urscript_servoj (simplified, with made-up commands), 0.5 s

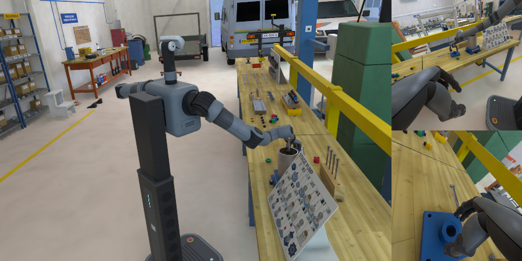R joints 35 37 -43 64 34 -41 31, 699 -296 65, 0 0 -100, 100 3 0, 65, tips 17 6 124, 27 88 125, 6 87 125, -13 40 67. L joints -39 77 34 118 124 -77 -37, 335 381 283, -33 -27 -91, -65 76 0, 15, tips 17 -24 124, 25 -69 125, 6 -44 75, -13 -40 67. Torso joints 802. Base. Camera -718 -1245 933, 54 75 -38, 79 -61 -7
right: servoj([0.6023, 0.6487, -0.7427, 1.1142, 0.5931, -0.7243, 0.5360])
right: rq_move(83)
right: set_thumb([0.017, 0.006, 0.124])
right: set_index([0.027, 0.088, 0.125])
right: set_middle([0.006, 0.087, 0.125])
right: set_ring([-0.013, 0.040, 0.067])
left: servoj([-0.6819, 1.3357, 0.6014, 2.0590, 2.1635, -1.3432, -0.6386])
left: rq_move(214)
left: set_thumb([0.017, -0.024, 0.124])
left: set_index([0.025, -0.069, 0.125])
left: set_middle([0.006, -0.044, 0.075])
left: set_ring([-0.013, -0.040, 0.067])
set_torso([0.802])
set_base([0.000, 0.000, 0.0000])

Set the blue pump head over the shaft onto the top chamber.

right: servoj([0.6080, 0.6013, -0.7583, 1.0292, 0.5772, -0.6675, 0.5296])
right: rq_move(109)
right: set_thumb([0.017, 0.011, 0.124])
right: set_index([0.027, 0.084, 0.125])
right: set_middle([0.006, 0.081, 0.125])
left: rq_move(213)
left: set_middle([0.006, -0.043, 0.075])
